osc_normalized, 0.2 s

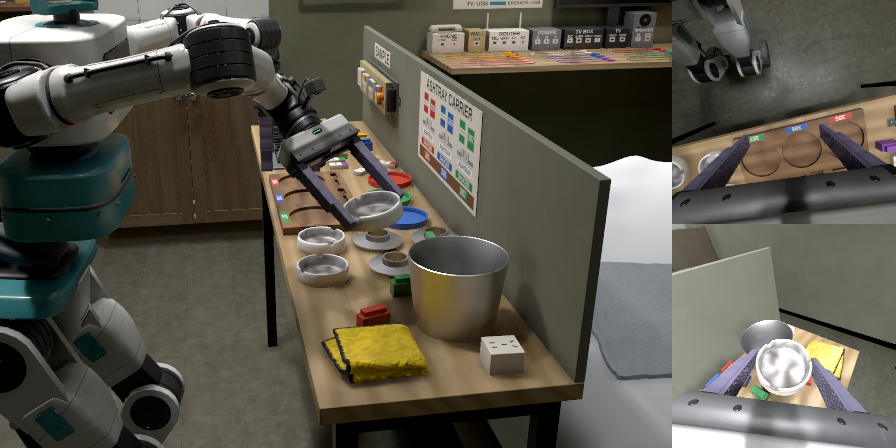R 559 -184 180, 58 -58 -57, -78 -59 -21, 95. L 381 293 129, 0 0 -100, 0 100 0, 128. Base. Camera 435 -1337 606, 5 93 -36, 100 -6 0

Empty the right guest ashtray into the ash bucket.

[-0.137, 0.065, -0.150, -0.051, 0.193, -0.008, -0.33, 0.000, 0.000, 0.000, 0.000, 0.000, 0.000, -1.00, 0.000, 0.000, 0.000]
